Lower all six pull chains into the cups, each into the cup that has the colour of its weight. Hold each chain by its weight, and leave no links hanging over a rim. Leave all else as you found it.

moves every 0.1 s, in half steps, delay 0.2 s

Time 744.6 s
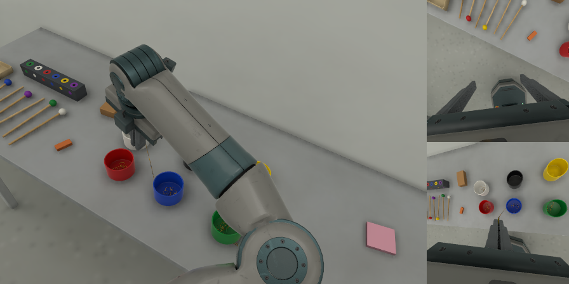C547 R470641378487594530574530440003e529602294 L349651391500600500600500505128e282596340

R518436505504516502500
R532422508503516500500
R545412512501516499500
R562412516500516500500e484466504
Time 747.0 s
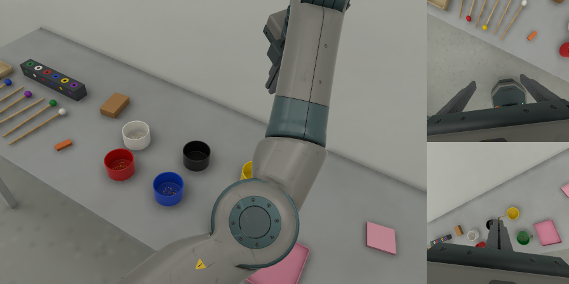C547 R544614398498593537547534418003e521592302 L349651391500600500600500505128e282596340

hold
hold
hold
hold
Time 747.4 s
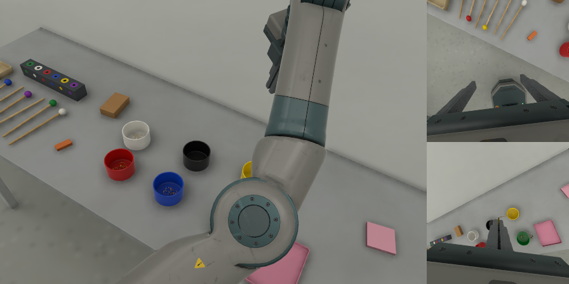C547 R545614398498593537547534418003e521592302 L349651391500600500600500505128e282596340

hold
hold
hold
hold
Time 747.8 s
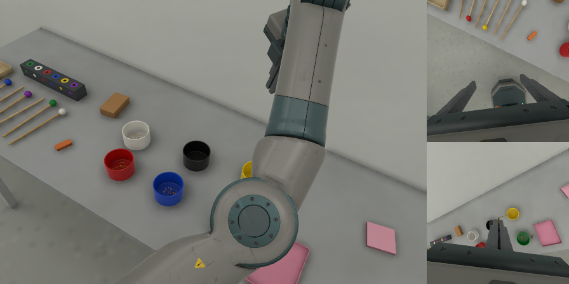C547 R545614398498593537547534418003e521592302 L349651391500600500600500505128e282596340

hold
R497526497
R497556497497500500500
R497598497493500498500e529546487
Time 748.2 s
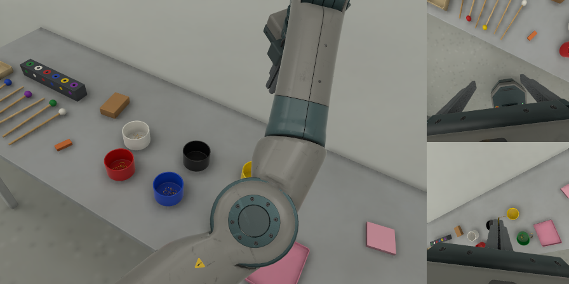C547 R545614398498593537547534418003e521592302 L349651391500600500600500505128e282596340

R499624499487500498500e524550493
R497644497480500500500e515548507
R497650497476500501500
R497654497472500499500
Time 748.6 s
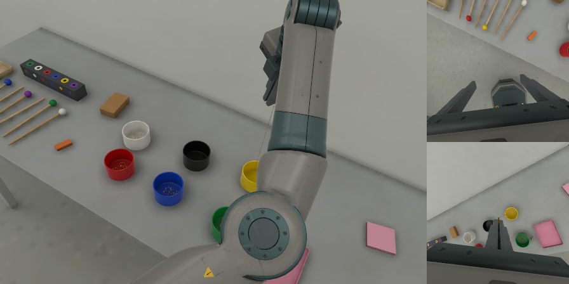C547 R545625398499594535547531417003e525598300 L349651391500600500600500505128e282596340

R497654497469500499500
R500654497469500499500
R500654497469500499500e473546564
R506654500473500498500e472550569
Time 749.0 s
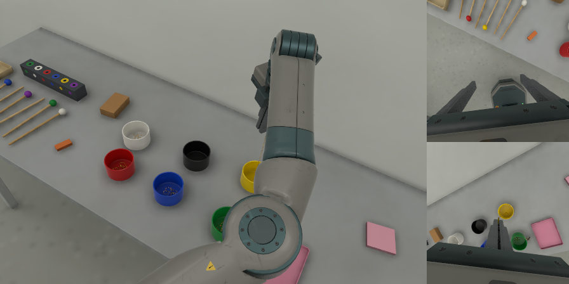C547 R545649398499598521547519414003e526606304 L349651391500600500600500505128e282596340

R511654503476500498500e466556571
R514652506483500500500e469566566
R514650506489500500500e473568556
R510640504e484566538
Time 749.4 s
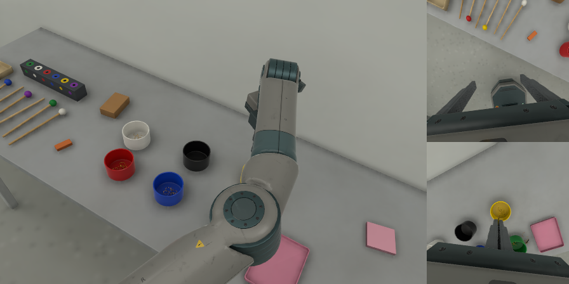C547 R545673399499600506547505412003e522613313 L349651391500600500600500505128e282596340

R507622502e491562525
R501592499
R500564497
R497536497
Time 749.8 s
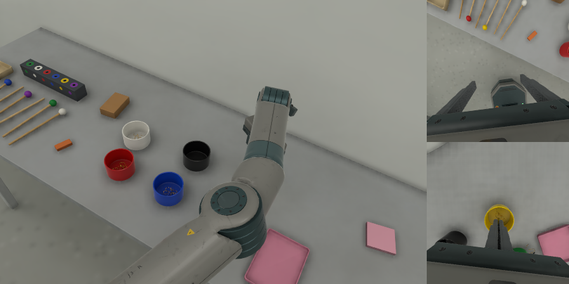C547 R548696400499600500547500412003e519623319 L349651392500600500600500505128e282596340

hold
hold
hold
hold
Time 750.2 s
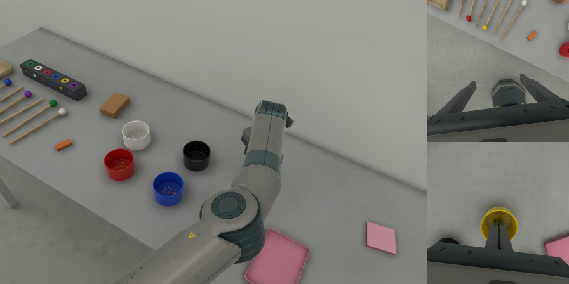C547 R548705400499600500547501412003e520627319 L349651391500600500600500505128e281596340

R499496496499500499517
hold
hold
R497496497
